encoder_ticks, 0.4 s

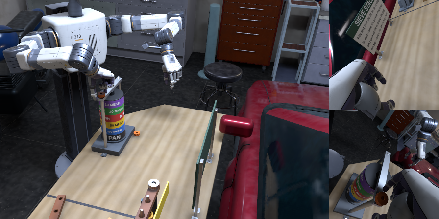R joints 102 37 -86 59 130 -100 -81, 591 -220 297, 0 0 -100, -36 93 0, 32, tips 15 14 125, 15 79 125, 7 43 74, -10 40 66, -21 39 60. L joints 99 49 -93 108 72 -64 45, 583 160 208, 0 0 -100, -95 32 0, 23, tips 15 -21 124, 15 -73 125, 7 -43 74, -10 -40 66, -21 -39 60. Torso joints 684. Base. Camera 1562 -799 917, -61 59 -53, 68 73 3
3206,2466,1066,2717,3529,908,1131,32,15,14,125,15,79,125,7,43,74,-10,40,66,-21,39,60,3178,2607,986,3272,2865,1320,2562,23,15,-21,124,15,-73,125,7,-43,74,-10,-40,66,-21,-39,60,684,0,0,2048

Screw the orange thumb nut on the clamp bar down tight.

3205,2470,1067,2730,3528,919,1145,16,15,26,125,15,67,125,7,43,74,-10,40,65,-22,40,59,3178,2607,986,3273,2865,1320,2562,22,15,-20,124,15,-73,125,6,-43,74,-10,-40,65,-21,-39,60,684,0,0,2048
